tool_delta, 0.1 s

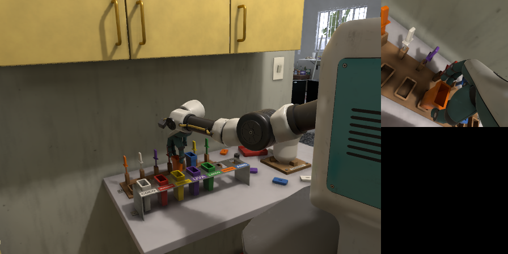R -66 416 999, 0 100 -1, -48 1 88, 57, tips 15 11 124, 23 84 126, 6 82 125, -10 41 65, -21 39 60. Base. Camera 517, -1 28 96, 100 3 0

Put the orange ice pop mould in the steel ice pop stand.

R500500502500500500492t500504500i500495500m500495500r500500500l500500500 B500500500
